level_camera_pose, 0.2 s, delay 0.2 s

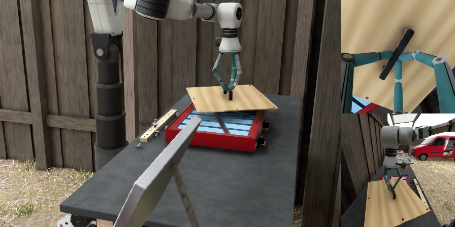R 236 383 1583, 4 100 2, 100 -4 8, 6, tips 0 -17 198, 5 3 197, -5 3 197. Base. Camera 521, 0 30 96, 100 0 0
R559596646504600502600496508006t500500500i500500500m500500500 B500500500

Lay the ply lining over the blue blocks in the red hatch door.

R550596618505600501596496472027t500533486i488476489m511477490
